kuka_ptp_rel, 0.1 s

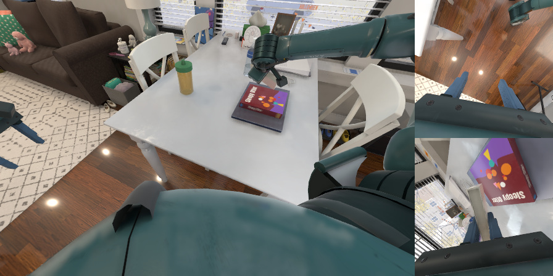R joints 119 58 -129 105 -131 76 -149, 557 -430 184, 54 -55 -64, -16 68 -72, 18. L joints 95 64 -89 98 -87 95 -84, 462 349 156, -1 0 -100, -88 47 0, 68. Torso joints 290. Camera 101 -26 472, 59 -21 -78, -34 -94 0

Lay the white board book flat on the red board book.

R: PTP_REL {A1 0.21, A2 0.27, A3 -0.30, A4 -0.74, A5 0.09, A6 -0.76, A7 -2.46}
R: GRIP(0.0)
